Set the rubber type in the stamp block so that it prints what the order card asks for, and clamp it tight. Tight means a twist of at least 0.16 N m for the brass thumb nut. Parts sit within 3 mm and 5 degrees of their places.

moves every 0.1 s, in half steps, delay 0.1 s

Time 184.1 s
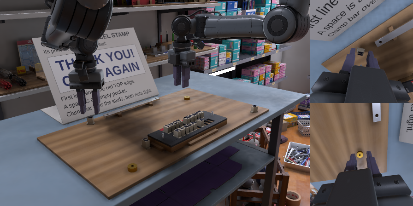C520 R523577506500600500432500574028e589519449 L448584457500600500600500496032e468503384

L498530500
L498516502
hold
hold
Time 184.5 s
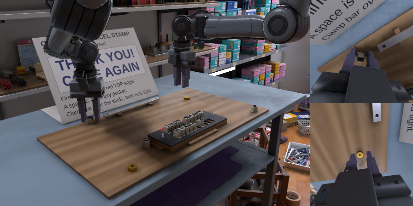C520 R523577506500600500432500574028e589519449 L447589457500600500600500496032e467503384

L502500500500498500468
hold
hold
hold
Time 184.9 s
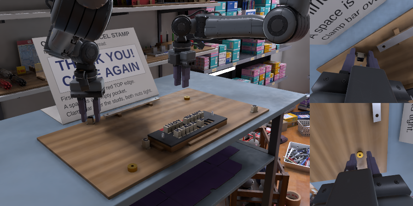C520 R523577506500600500432500574028e589519449 L447589457500600500600500497032e468503384

hold
hold
hold
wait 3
R523502488500486500504 L498484500
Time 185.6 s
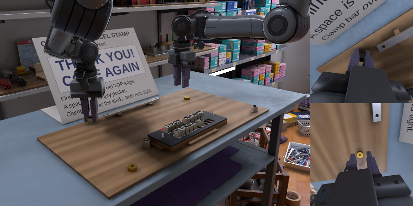C520 R523577506500600500432500574028e589519449 L447589457500600500600500497015e468503384

R548502473500470500500 L500468500
R576504456500454500500 L502460498
R592504446500444500500 L507456497500502500500
R596502445500442498500 L525458495500506498500
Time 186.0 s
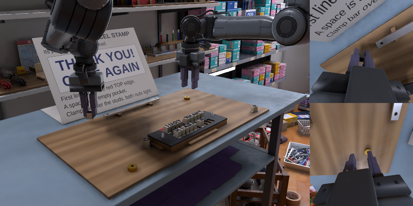C520 R533578500499600500418499558032e594519441 L447583457500600500600500497015e468503384

R591500448500444498500 L548466493500512498500e543524500
R584500453498448500500 L567478492502518498500e602550499
R577502458498454500500 L582492485502522498500e635554496
R573502459500458498500 L590500479500522500500e629542486
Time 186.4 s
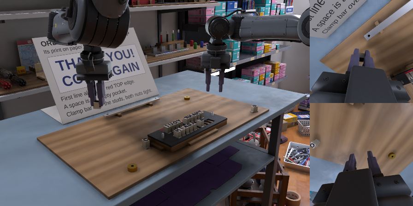C520 R553578489499600500402499518032e603517424 L456575456501600502599500488015e479509384

R578504454500452498500e565476449 L602498479502526500500e617532472
R591506448500444500500e590466446 L620500478504530501500e605526451
R587510450500448500500e605464471 L633502475504532499500e586520433
R566512464500460500500 L635502475504534499500e563514425
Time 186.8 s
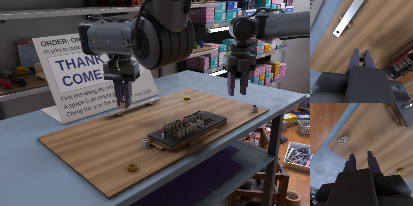C520 R571578479500600500402500480032e617512413 L479575452501600504595500468015e506517377

R534510482500478500500 L630498478506534499500e536508430
R512506492500492500500 L630500478506534499500e514504436
L629502476506534499500
L629506476506534499500
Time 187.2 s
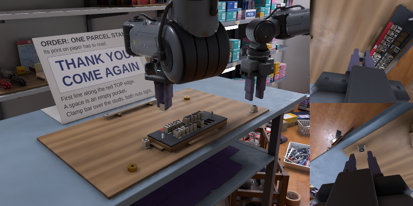C520 R581580473500600501408500461032e635506416 L509575446503600507583502445015e515519362

L610510478504528499500
L582512485502520498500
L546510493502512500500
L515506497
